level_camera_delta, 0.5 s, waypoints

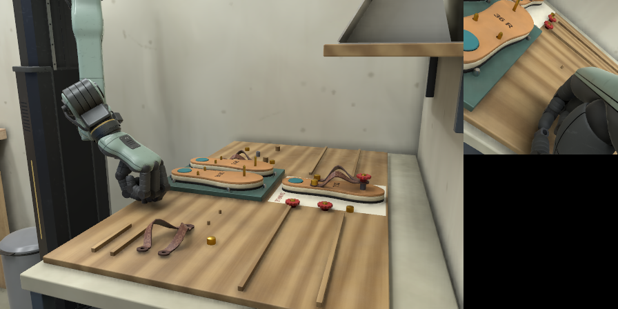R -197 329 857, 0 100 0, 94 0 -35, 0, tips 22 42 128, 24 70 130, 8 52 88, -13 49 78. Base. Camera 343, 0 25 97, 100 0 0

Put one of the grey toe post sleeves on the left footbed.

R503485502t501504499i501496499m500500492r500501493 B500500500
